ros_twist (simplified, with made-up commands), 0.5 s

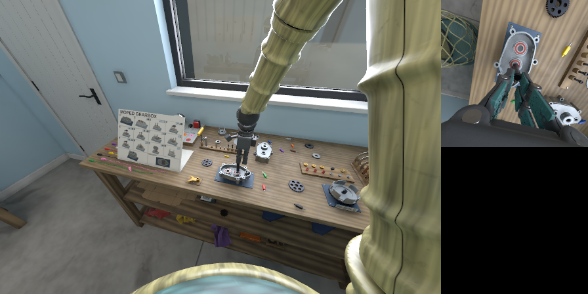R 634 -178 139, 1 1 -100, 93 -37 1, 14. Base. Camera 135 -11 618, 78 -10 -62, -13 -99 0

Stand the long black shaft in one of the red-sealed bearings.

twist: {linear: {x: -0.005, y: 0.006, z: 0.000}, angular: {x: 0.00, y: 0.00, z: 0.00}}
gripper: {position: 0.000}
cmd_vel: {linear: {x: 0.000, y: 0.000}, angular: {z: 0.000}}
